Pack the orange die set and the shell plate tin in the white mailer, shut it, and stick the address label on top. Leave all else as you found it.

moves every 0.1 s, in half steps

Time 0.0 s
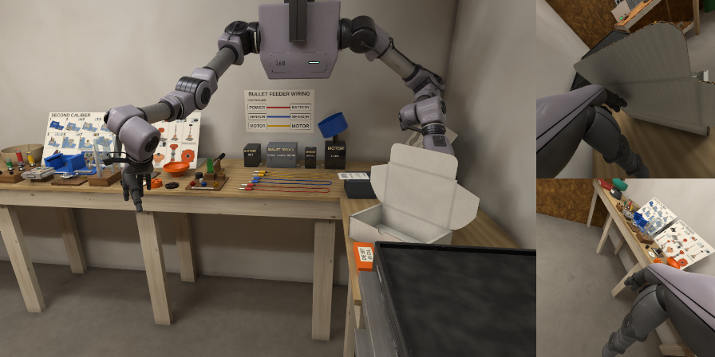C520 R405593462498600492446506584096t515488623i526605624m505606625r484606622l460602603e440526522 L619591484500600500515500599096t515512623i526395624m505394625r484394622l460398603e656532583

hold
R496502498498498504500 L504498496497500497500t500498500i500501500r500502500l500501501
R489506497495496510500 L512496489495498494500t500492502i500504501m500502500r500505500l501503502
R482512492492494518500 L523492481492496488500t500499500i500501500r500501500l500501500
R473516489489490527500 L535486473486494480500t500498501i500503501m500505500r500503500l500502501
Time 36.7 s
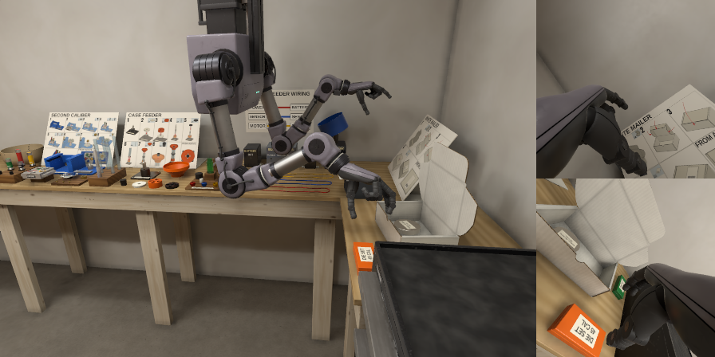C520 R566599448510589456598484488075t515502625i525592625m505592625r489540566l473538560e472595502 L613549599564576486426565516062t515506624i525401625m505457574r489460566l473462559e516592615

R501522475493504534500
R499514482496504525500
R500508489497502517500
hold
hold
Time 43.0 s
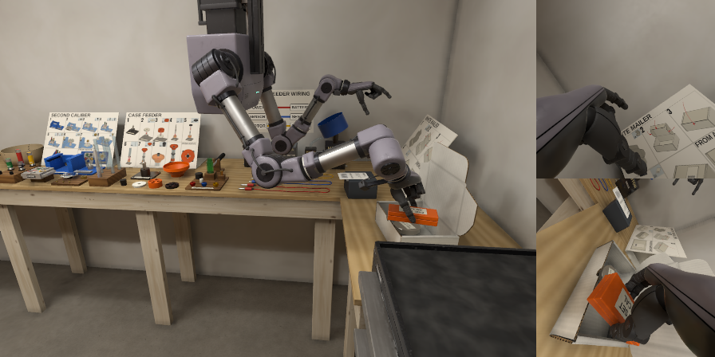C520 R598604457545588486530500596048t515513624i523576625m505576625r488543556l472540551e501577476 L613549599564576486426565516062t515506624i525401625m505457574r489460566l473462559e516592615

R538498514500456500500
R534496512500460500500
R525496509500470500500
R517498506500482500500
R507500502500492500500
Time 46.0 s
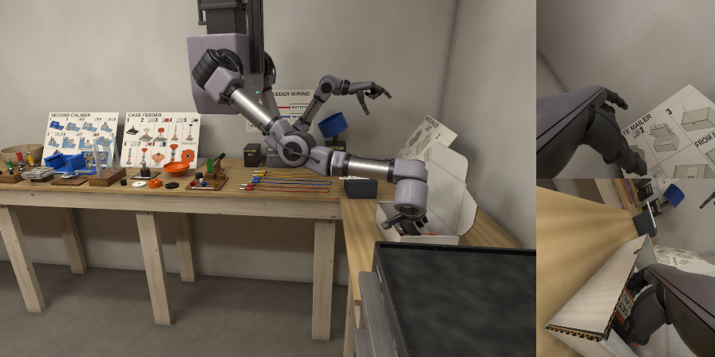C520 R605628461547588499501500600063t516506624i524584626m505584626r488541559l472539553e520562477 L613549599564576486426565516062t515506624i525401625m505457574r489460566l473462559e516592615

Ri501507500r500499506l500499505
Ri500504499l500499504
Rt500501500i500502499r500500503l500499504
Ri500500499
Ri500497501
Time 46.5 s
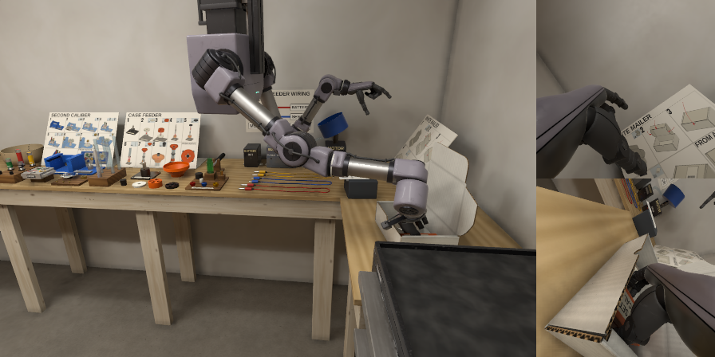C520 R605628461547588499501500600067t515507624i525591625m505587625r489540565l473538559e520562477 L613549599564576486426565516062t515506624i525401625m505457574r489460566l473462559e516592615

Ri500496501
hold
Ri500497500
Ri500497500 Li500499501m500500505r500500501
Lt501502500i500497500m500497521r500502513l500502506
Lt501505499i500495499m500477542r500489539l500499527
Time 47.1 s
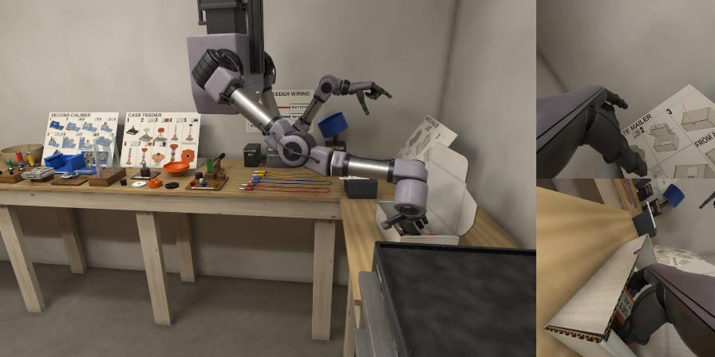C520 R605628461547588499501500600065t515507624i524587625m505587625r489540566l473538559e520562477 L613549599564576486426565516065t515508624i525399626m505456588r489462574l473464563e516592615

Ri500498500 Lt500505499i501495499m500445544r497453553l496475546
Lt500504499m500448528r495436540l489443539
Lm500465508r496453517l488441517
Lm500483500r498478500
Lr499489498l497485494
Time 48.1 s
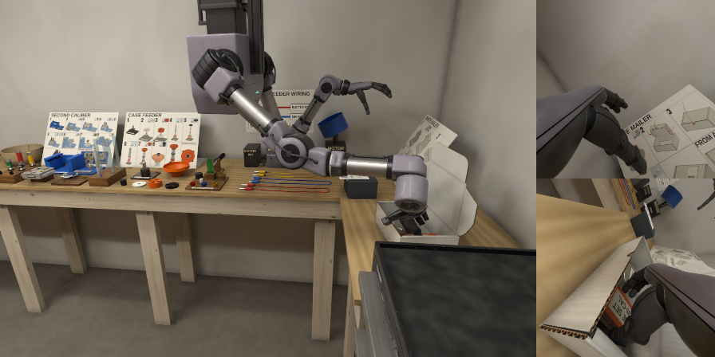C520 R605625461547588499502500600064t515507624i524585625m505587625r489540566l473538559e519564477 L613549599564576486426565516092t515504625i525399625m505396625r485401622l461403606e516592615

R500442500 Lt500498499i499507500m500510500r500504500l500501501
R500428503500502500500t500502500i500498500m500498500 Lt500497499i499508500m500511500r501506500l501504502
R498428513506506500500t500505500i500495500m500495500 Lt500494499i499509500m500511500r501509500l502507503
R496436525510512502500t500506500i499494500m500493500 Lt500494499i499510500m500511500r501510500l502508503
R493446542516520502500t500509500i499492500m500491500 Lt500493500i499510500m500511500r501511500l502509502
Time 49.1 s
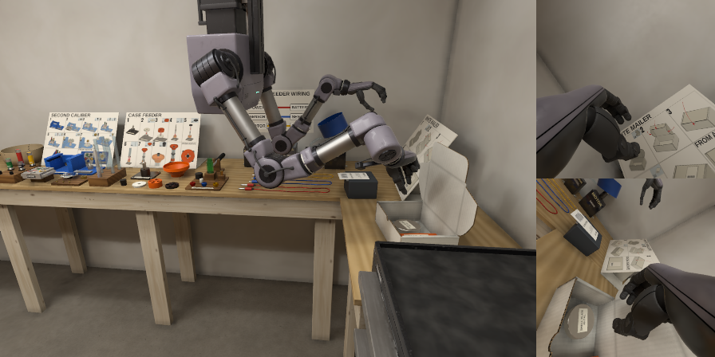C520 R600591482545589506542473587032t515522624i522569625m505568626r489540566l473538559e502580485 L613549600564576486426565516038t515481625i522431626m505427625r487430622l467428610e516592615

R500416544532536505500t500504500m500494500 Lt500490500i499506500m500509500r501510500l502510500
R509404536534536504500t500505500i499494500m500494500 Lt500496500i499507500m500505500r500505500l501504500
R516400532537534501500t500505500i499494500m500494500 Lt500495500m500505500r501506500l501505500
R522398526538530502500t500505500i499494500m500494500 Lt500494500i499507500m500505500r500506500l501506500
R523406522537524501500t500505500i499494500m500494500 Li499507500m500505500
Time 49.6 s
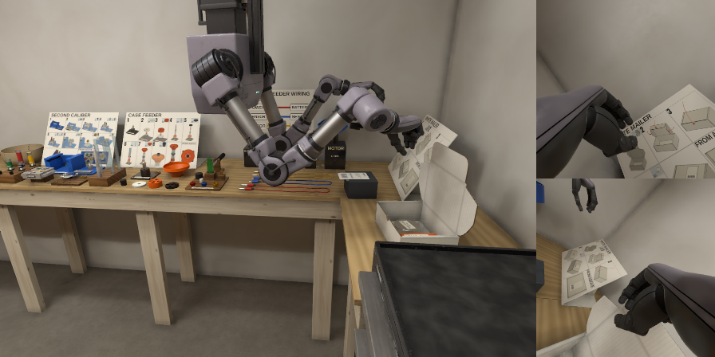C520 R603564491546586522566451556015t515529625i522560626m505558626r489540566l473538559e505580491 L613549599564576486426565516018t515471625i522440626m505437625r488442622l469438610e516592615

R521424519530518499500t500505500i499494500m500494500 Lt500494500i499507500m500505500r501506500l501506500
R515444516523514498500t500505500i499494500m500494500 Lt500494500i499508500m500505500r501506500l501506500
R511466509516508499500t500505500i499493500m500495500 Lt500494500i499506499m500505500r501506500l501506500
R504482504t500505500 Lt500494500m500506500l501505499
Rt500506500m500498499 Lt500494499m500506499
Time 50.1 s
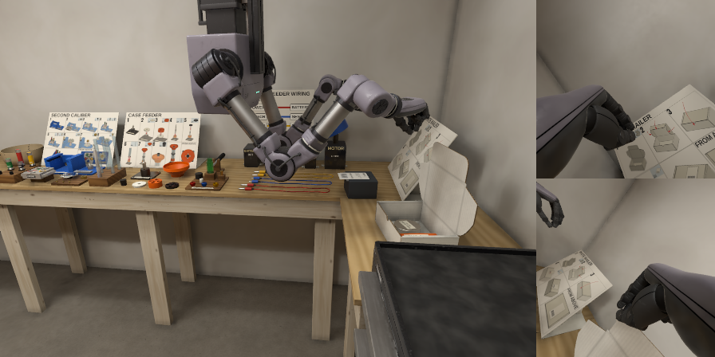C520 R606552495548582531570443542000t515537625i521551626m505551626r489540566l473538559e510578493 L613549599564576486426565516000t515463625i521449625m505445626r489449622l471447609e516592615

Rt500506500 Lt500494500m500506500
Rt500506500 Lt500494498i500503499m500501499l500501500
Rt500502499i500501500m500499500 Lt501488496i499507498m500502499
Rt500496500i500505501m500502501r500500501 Lt502482493i499510496m500503498
Rt500484502i502520503m500513503r500498513l501498505 Lt502482493i499510496m500504498
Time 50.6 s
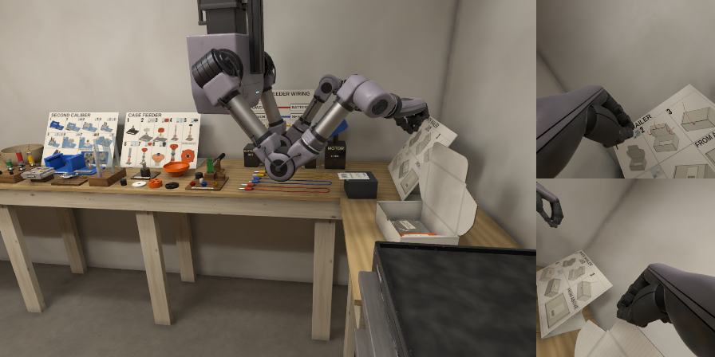C520 R606553495548582531570443542000t515538625i521552626m505551626r489540566l473538560e510578493 L613549599564576486426565516000t514457624i521449626m505449624r489449622l471448609e516592615

Rt498463502i504543502m500533505r500510539l500500526
Rt500456499i505548499m500544502r497546554l496524546 Lt502485494
Rt501466496m500540497r495563540l489555540
Rt501480496r495554515l488559518 Lt502486493i499509496m500503499
Ri501508498m500512497l492537499
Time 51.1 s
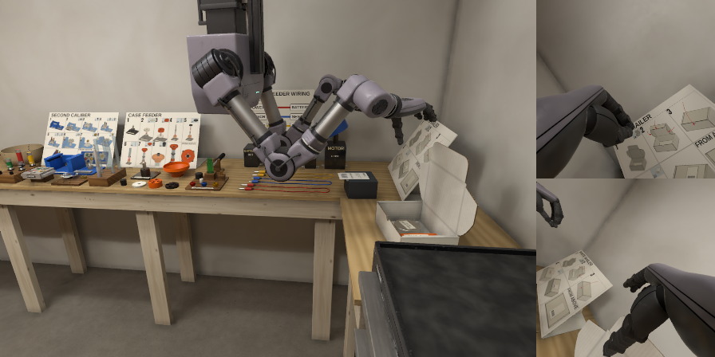C520 R606553495548582531570443542096t515489623i525601626m505603626r484601623l463591608e510578493 L613549599564576486426565516000t514456623i521448626m505449625r489449622l471448609e516592615

Rr499510498l497516495 Lt502487493
Rm500502499l498507496 Li499508497
Rr500502500 Lt501496498i500503499m500501500 B500498500
Lt500501500i500501500m500499501 B500491501
Li500501500 B499479502
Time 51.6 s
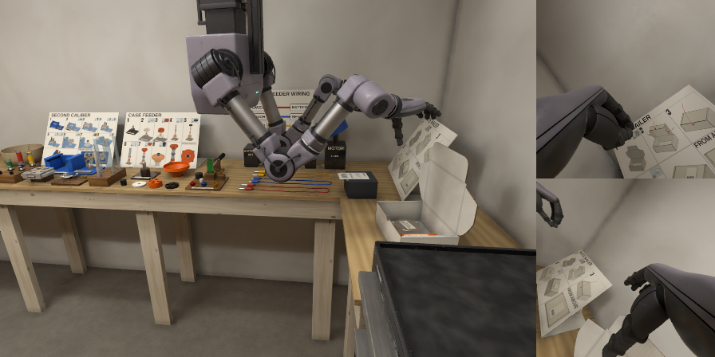C520 R606553493548582531570443542096t515488623i526605624m505606625r484607622l460602603e509578491 L612549598564576486426565516000t514458623i521448626m505449625r489449622l471448609e515592614

Lm500499500 B499467503
B499457504
B499448505
Lt501498499m500501500 B499442505
Li500502499 B499438506
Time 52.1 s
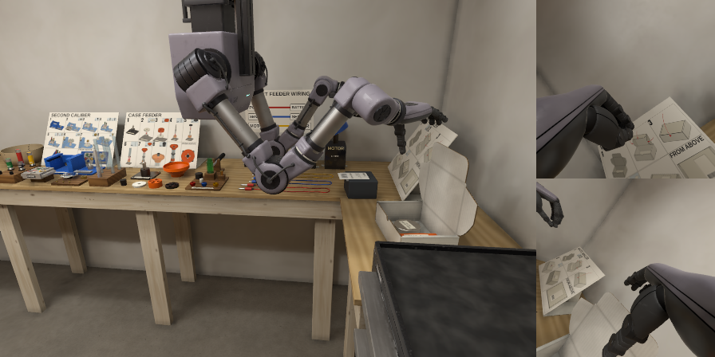C520 R599553469548582532569443544096t515488623i526605624m505606625r484606622l460602603e503578469 L604549574564576487426565515000t514459623i521448626m505448625r489449622l471448609e507592591

B499435506
B499437506
B499440506
Lt501497500 B500446505
B500454504
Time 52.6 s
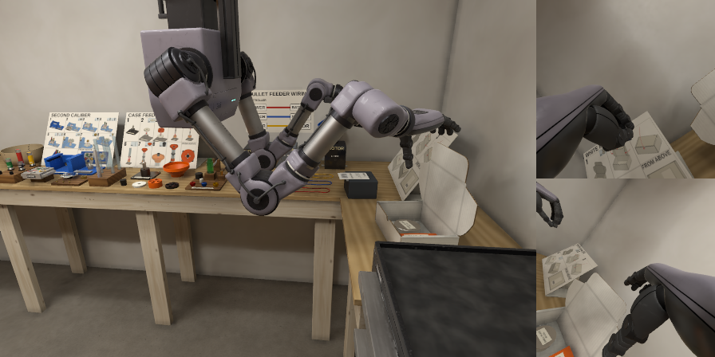C520 R592553443547582533569443545096t515488623i526605624m505606625r484606622l460602603e496578437 L595549548564576488425565513000t514459623i521449625m505449625r489449622l471448609e497592560

B499462504
Li500502499 B499474503
B500486502
hold
hold
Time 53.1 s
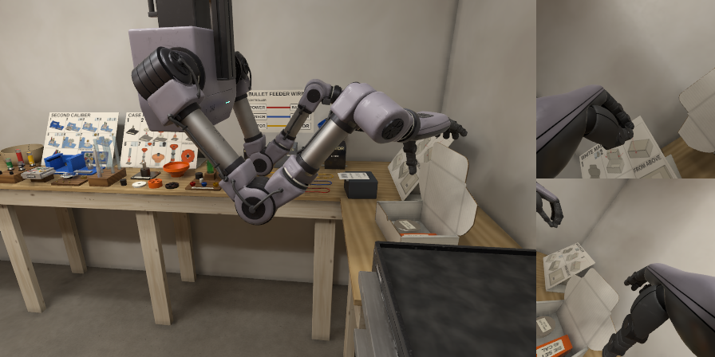C520 R590553432547582533568443546096t515488623i526605624m505606625r484606622l460602603e493578425 L591549537564576489425565512000t514458623i521448625m505449625r489449622l471448609e493592548

hold
hold
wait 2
Lt501497499i500503499
Rt500506501i500496501m500498500r500498500l500499501
R509504497504504504500t500509501i499492501m500495500r500495500l501497502 L510506496494500503500
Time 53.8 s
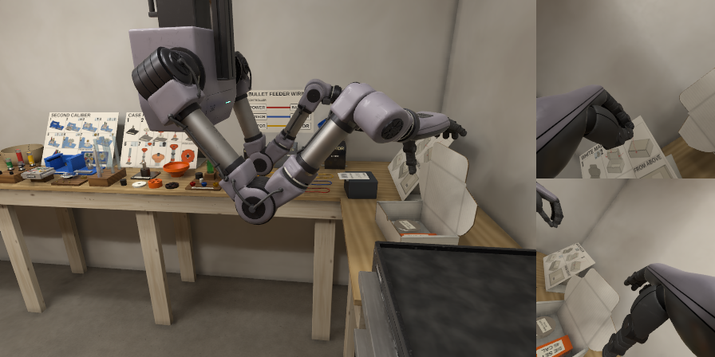C520 R590553432547582533568443546096t515489623i526604625m505606625r484606622l460602603e493578426 L591549537564576489425565512000t514458623i521448625m505448625r489449622l471448609e493592548

R519510493510508507500t500509501i499492501m500493500r501494500l501496503 L521514491489498505500
R534516487517514512500t500509500i499492500m500492500r501493500l501494503 L537526487481496509500
R547524480522520518500t500509500i499491500m500491500r501491500l502493503 L550538480471496513500
R560534479529526522500t500510500i499490500m500490500r501490500l502492503 L564548478464494517500
R569542476533532526500t500511500i499490500m500489500r501489500l502492502 L573554475458490520500
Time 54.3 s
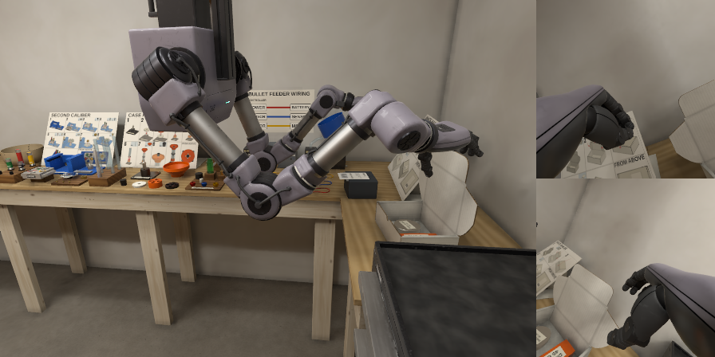C520 R600558429541581542581447524072t515504624i524589626m505593625r485593622l463590609e497575426 L603558532556579474418557496000t514458623i521448625m505448625r489450622l471448609e498591548

R570548475535534528500t500511500i499489500m500489500r501489500l502493501 L573558475456488520500
R570552475536536526500t500506500i500496500m500495500r500495500l500498499 L569562476456488520500
R566556479535536525500t500504500i500496500m500495500r500496500 L563564482457486521500
R563560479533538526500t500503500i500495500m500495500r500495500 L561564483457484521500
R559564480533540526500t500503500l500498499 L557564485457484521500
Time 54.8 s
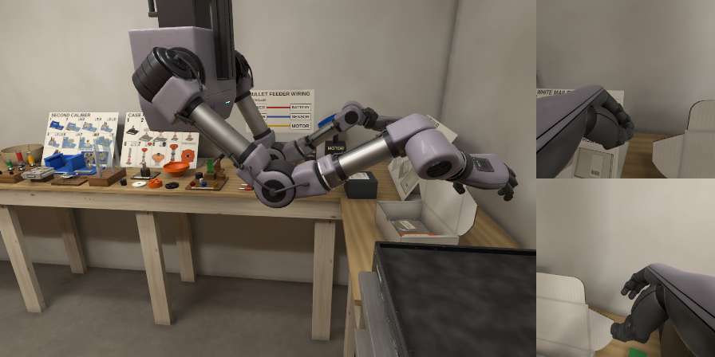C520 R618573423536575556593470481050t515515624i523579626m505581625r486582622l464584609e505567427 L621575526545573448411532466000t514458623i521448625m505448625r489450622l471448609e505588546

R554566482532540525500t500503500i500495500m500495500r500495500l501494500 L553562489458482520500
R543562487526534522500t500504500i499494500m500495500r500495500l501494500 L543556493464484517500
R534554490524530519500i499494500m500495500r500495500l501494500 L536550494468486516500
R524542491517524515500t500503500i499494500m500495500r500495500l501494500 L526536498476488512500
R514528495510518510500t500503500i499494500m500495500r500495500l501494500 L517524500486490508500
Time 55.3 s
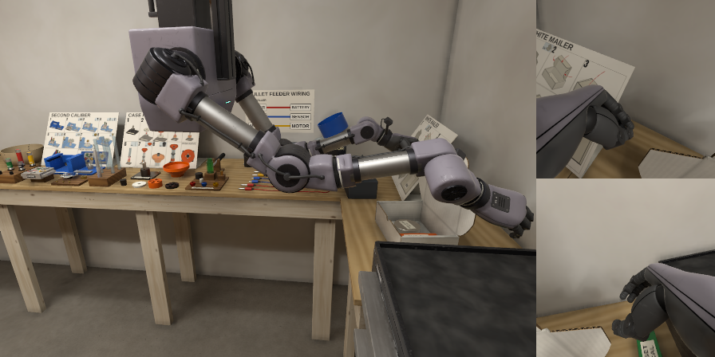C520 R629588420539567563586497450037t515520624i522570626m505573625r487574622l466575609e512559429 L632588523543560432414503449000t514458623i521448625m505448625r489450622l471448609e511585546

R507514499t500503500i499494500m500495500r500495500l501494500 L507512499493496504500
Rt500504500i499494500m500495500r500495500l501495500
Rt500504500i499494499m500495500r500495500l501495500
Rt500504500i499494499m500495500r500495500l501495500
Rt500504500i499494500m500495500r500495500l501496500
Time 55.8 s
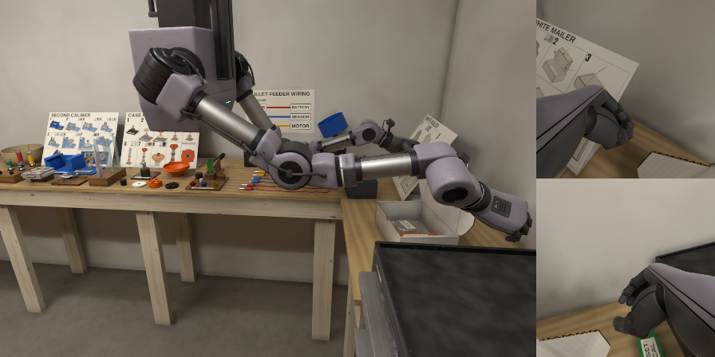C520 R630589419540567562584500446025t515524624i522561625m505566625r487567622l468567609e513558429 L633590523543559431415500447000t514458623i521448625m505448625r489450622l471448609e512584545

Rt500504500m500495500r500495500l501496500
Rt500504500i500496500m500495500r500494500l501496500
Rt500505500i499494500m500495500r500494500l501496500
Rt500505500m500495500r501494500l501496500
Rt500505500m500495500r501494500l501496500
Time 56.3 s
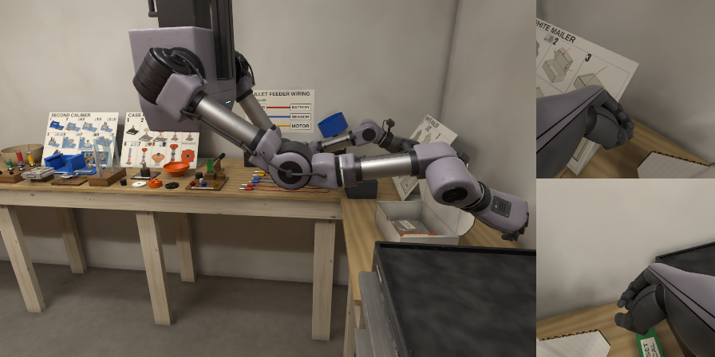C520 R630589420540567562584500446009t515531624i521553626m505558625r488558622l469560609e513558429 L633590523543559431415500447000t514458623i521448625m505448625r489450622l471448609e512584545

Rt500505500m500495500r501494500l501496500
Rt500505500m500495500r500495500l501496500
R498504504t500505500m500496500l501496500 L499502496
R497508511t500505500l501496500 L497506489
R492512521t500505500 L492512480
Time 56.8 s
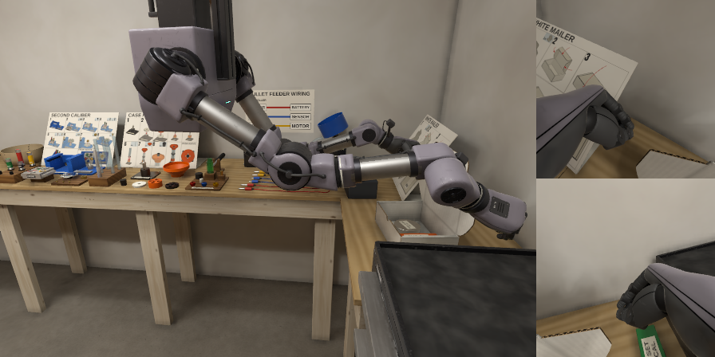C520 R630590420540567562584500446000t515538624i521551626m505551625r489551622l470555609e512559430 L633590522543559431415500447000t514458623i521448625m505448625r489450622l471448609e511584544

R489514527t500503500i500499500 L488516473
R484514526500502500500t501508497i500495498m500497499 L484514471
R481508524t502516494i499490496m500495498 L481510477
R477504519t502516494 L476504484
R476500515t501508497i500494498m500499499 L475500485
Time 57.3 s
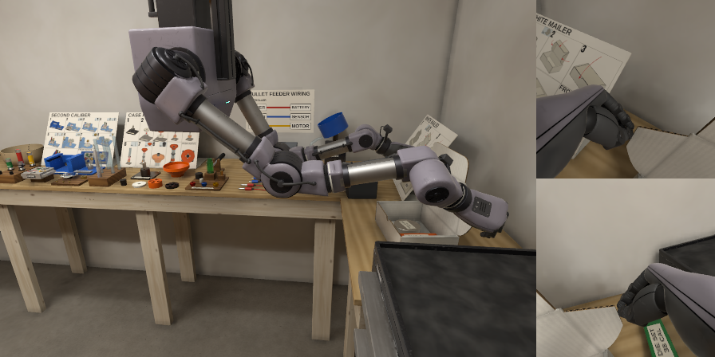C520 R625593427541567562584500445000t515543624i521551626m505549625r489551622l471552609e507566436 L628593515543559431415500447000t514458623i521448625m505448625r489450622l471448609e507586539

R473500515t500501499i500498499m500500499 L472500485t501494498i500505499m500501499
R471502516m500500499 L469500485t502489496i499509497m500504498
R473502518t502511495i499491496m500496498 L471500484t503485494i499511495m500505497
R475502521t504520490i499486494m500493497 L474500481i499511495
R478502521t504523488i499484493 L478502482t504488494i499510496
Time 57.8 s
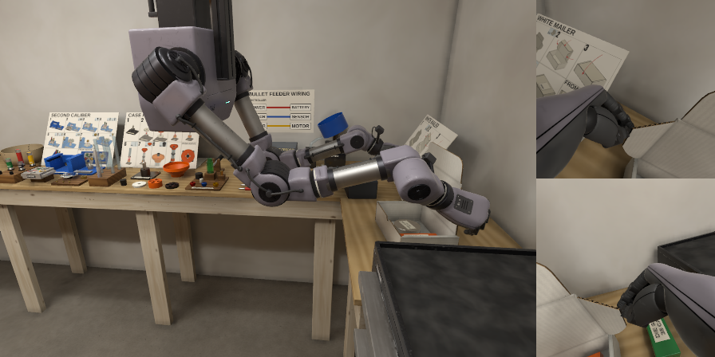C520 R618593430541567562584499445000t514545622i521552625m505550625r489551622l471552609e501573440 L620593512543559431415500447000t513453622i521448625m505447626r489450622l471448609e500589536

R481502521t503515493i499489495m500495498 L481502482t502496498i500506498m500503499
R487502518501498501500t502510495i499492496m500497498r500501500 L486500483501502501500t502498499i500504499m500502499r500499500l500499500
R492500518501496501500t502503498i500497498m500499499l500501500 L489498483503504503500t501502500i500501499m500501499r500498500l500498500
R498498516499494501500t500492501i500505500m500506500r500505500l499505500 L496496484504506502500t501509501i501495500m500496500r499494500l499494500
R501496516496492501500t500488502i501509501m500507501 L499494487506508503500t501511502i501492501m500495501l499494500
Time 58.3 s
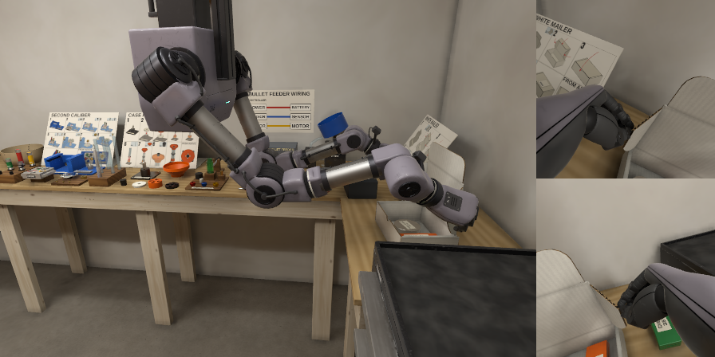C520 R614593434539568563585500447000t514544622i521553625m505552625r489553622l471554609e498575443 L616593508540560431414500449000t513457622i521447625m505446625r489447622l470446609e497589532

R504494513496488501500t500488502i501507501m500507501r500505500l499505500 L503494489507512504500t501510502i501494501m500496501r500495500
R505494511497486503500t501489503i500505501r500504500l499504500 L505492490507514504500t502509502i500496500m500498500r500497500l499497500
R505494509497484503500t502490502i500503500m500505500r500505500l499505500 L505492490506518503500t502509502i500497500m500496500r500495500l499496500
R505492509499482501500t503491502i500503500r500505500l499504500 L506494492507520502500t503510502i500497500
R505494509499480501500t503492502i500503500m500504500r500505500l499504500 L507494490507522502500i500497500m500496500r500496500l499497500
